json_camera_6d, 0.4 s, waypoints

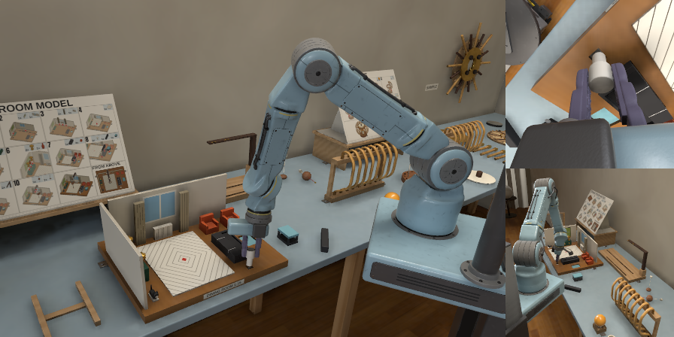R 6 222 1133, -10 97 24, -99 -7 -13, 22. Base. Camera 702, 7 -91 -40
{"arm": {"position": [0.006, 0.222, 1.133], "rotation": [0.108, 0.251, -0.962, -0.989, -0.068, -0.129], "gripper": 0.022}, "base": [0.000, 0.000, 0.000]}

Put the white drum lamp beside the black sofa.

{"arm": {"position": [0.005, 0.226, 1.136], "rotation": [0.100, 0.238, -0.966, -0.990, -0.069, -0.120], "gripper": 0.000}, "base": [0.000, 0.000, 0.000]}
